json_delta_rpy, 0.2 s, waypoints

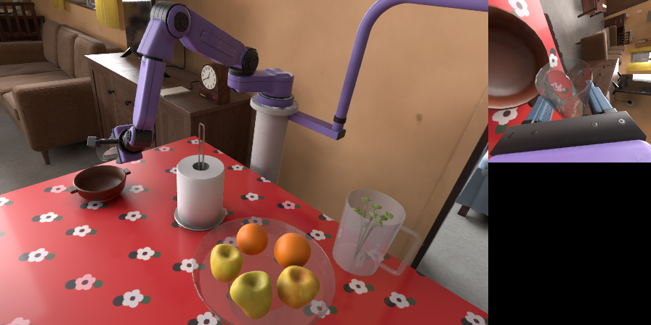R 476 -181 106, -7 -83 -55, -10 -54 83, 60. Camera 792 610 560, -64 -58 -51, -71 70 9

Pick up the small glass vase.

{"arm": {"position": {"x": 2.9, "y": 0.8, "z": 1.1}, "rotation": {"roll": -1.9, "pitch": 6.9, "yaw": -0.1}, "grip": 0.47}}
